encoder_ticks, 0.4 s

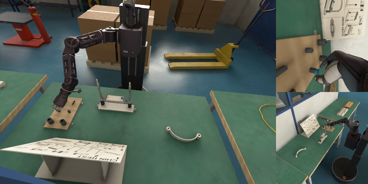R joints 94 44 -126 73 -142 41 -140, 650 -371 47, 16 -62 -77, 97 26 0, 13, tips 12 21 105, 13 57 106, 5 37 62, -8 34 56, -18 33 50. Torso joints 545. Base. Camera 1049 179 741, -68 -6 -73, -15 99 6
3120,2553,620,2876,435,2518,456,13,12,21,105,13,57,106,5,37,62,-8,34,56,-18,33,50,545,0,0,2048

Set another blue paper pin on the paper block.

3108,2551,620,2857,431,2503,456,13,12,21,105,13,57,105,5,37,62,-8,34,56,-18,33,50,545,0,0,2048
